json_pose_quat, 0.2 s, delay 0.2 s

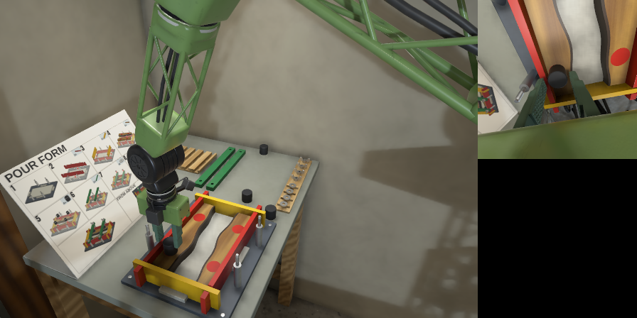R 868 217 78, 0 0 -100, -90 -44 0, 42. Base. Camera 308 463 663, 66 -55 -51, -65 -76 0
{"arm": {"position": [0.868, 0.217, 0.078], "rotation": [0.001, -0.848, 0.530, 0.000], "gripper": 0.042}, "base": [0.000, 0.000, 0.000]}

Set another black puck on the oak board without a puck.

{"arm": {"position": [0.877, 0.174, 0.130]}}
